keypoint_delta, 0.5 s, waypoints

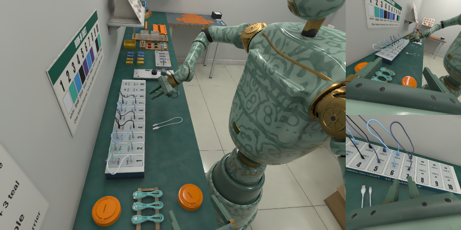R -59 595 820, -77 63 -9, -39 -35 85, 23. L 96 490 199, -36 20 91, 93 1 37, 110. Base. Camera 717, 6 66 75, 100 -9 0

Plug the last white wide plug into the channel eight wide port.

R529487475514517512492486461 L500500501
